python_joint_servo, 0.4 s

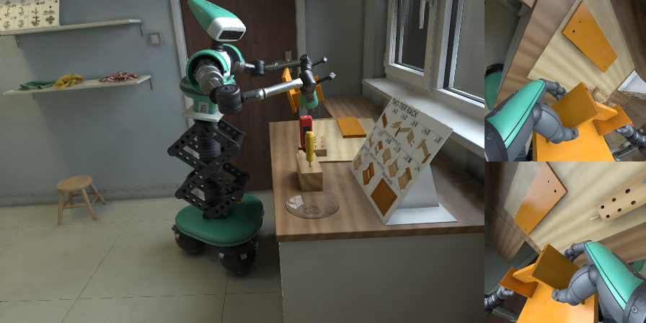R joints 66 61 -53 96 -60 73 -81, 519 -143 948, -15 99 -4, 22 -1 -98, 63, tips 14 7 124, 24 85 126, 7 86 124, -10 43 56, -22 41 51. L joints 66 60 -52 96 -61 73 -80, 519 132 950, -16 -99 -5, -22 -1 97, 63, tips 14 -8 125, 24 -86 126, 6 -86 125, -10 -43 56, -22 -42 51. Torso joints 187. Base. Camera 501 -1820 1291, -18 92 -36, 98 16 -9
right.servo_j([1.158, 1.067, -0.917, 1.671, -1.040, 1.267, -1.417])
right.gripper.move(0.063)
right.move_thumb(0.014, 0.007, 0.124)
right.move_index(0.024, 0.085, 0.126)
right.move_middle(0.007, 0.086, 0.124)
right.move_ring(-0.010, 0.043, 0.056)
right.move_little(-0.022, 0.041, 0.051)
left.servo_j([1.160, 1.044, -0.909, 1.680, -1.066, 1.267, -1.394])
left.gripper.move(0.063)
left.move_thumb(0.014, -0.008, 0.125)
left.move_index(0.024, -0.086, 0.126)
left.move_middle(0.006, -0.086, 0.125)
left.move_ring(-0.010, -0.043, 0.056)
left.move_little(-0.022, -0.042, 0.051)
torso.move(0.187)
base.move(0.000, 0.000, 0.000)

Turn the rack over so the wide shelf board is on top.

right.servo_j([1.144, 1.127, -0.932, 1.742, -0.953, 1.306, -1.157])
right.gripper.move(0.049)
right.move_thumb(0.022, 0.050, 0.114)
right.move_index(0.022, 0.062, 0.123)
right.move_middle(0.006, 0.064, 0.120)
right.move_ring(-0.010, 0.042, 0.056)
right.move_little(-0.021, 0.041, 0.051)
left.servo_j([1.139, 1.105, -0.921, 1.751, -0.969, 1.303, -1.138])
left.gripper.move(0.048)
left.move_thumb(0.022, -0.053, 0.114)
left.move_index(0.022, -0.063, 0.123)
left.move_middle(0.005, -0.061, 0.120)
